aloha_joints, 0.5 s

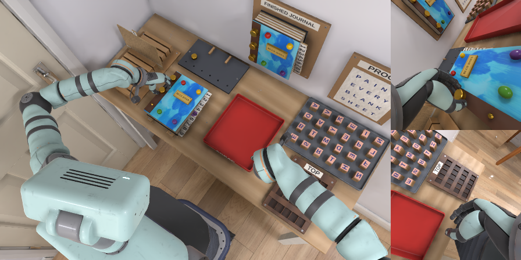R joints 104 79 -89 133 -102 82 -17, 391 -157 168, 28 65 -71, -28 -65 -70, 19, tips 12 24 104, 20 55 105, 5 56 105. L joints 35 73 -31 115 85 -67 36, 483 280 65, -1 1 -100, -88 47 2, 25, tips 12 -21 104, 20 -58 105, 4 -58 105. Torso joints 243. Base. Camera 163 -223 1029, 24 29 -92, 54 -83 -12
[0.618, 1.282, -0.542, 2.011, 1.476, -1.177, 0.629, 0.30, 0.012, -0.021, 0.104, 0.020, -0.058, 0.105, 0.004, -0.058, 0.105, 1.818, 1.380, -1.552, 2.315, -1.777, 1.426, -0.297, 0.24, 0.012, 0.024, 0.104, 0.020, 0.055, 0.105, 0.005, 0.056, 0.105, 0.243, 0.000, 0.000, 0.000]

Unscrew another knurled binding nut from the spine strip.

[0.819, 1.113, -0.582, 1.544, 2.356, -1.673, -0.651, 0.32, 0.012, -0.022, 0.104, 0.020, -0.058, 0.105, 0.005, -0.058, 0.105, 1.818, 1.380, -1.553, 2.316, -1.778, 1.426, -0.296, 0.25, 0.012, 0.023, 0.104, 0.020, 0.056, 0.106, 0.005, 0.056, 0.105, 0.243, 0.000, 0.000, 0.000]
